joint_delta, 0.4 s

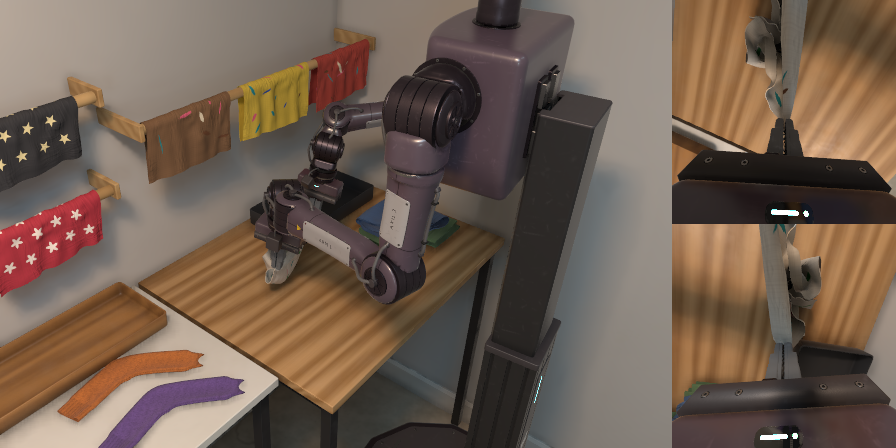R joints 36 27 -54 77 -67 -44 10, 498 -106 929, 14 11 -98, 97 19 16, 1. L joints -1 5 -15 94 -29 -80 -35, 455 105 928, 17 -6 -98, -97 -19 -16, 2. Torso joints 944. Base. Camera -287 1061 1822, 44 -72 -54, -84 -53 3

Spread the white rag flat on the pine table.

R508517533584447469587499 L512488527563467458477498 B500500500
